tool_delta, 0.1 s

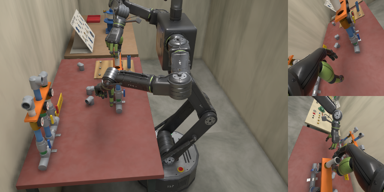R -130 571 1206, 0 100 -4, -35 -4 -94, 18, tips 15 32 123, 24 64 125, 6 64 125, -11 43 56, -22 42 51. L -166 730 1013, 1 100 1, 53 1 -85, 64, tips 15 -7 124, 24 -86 125, 7 -86 125, -10 -40 66, -21 -39 60. Base. Camera 1702, 1 57 82, 100 -2 0

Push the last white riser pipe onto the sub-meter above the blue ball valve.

R500500500500500500485t502523491i497488496m500488495r500500500l501499501 L500500500500500500501t500500500i500500500m500500500r500500500l500500500 B500500500
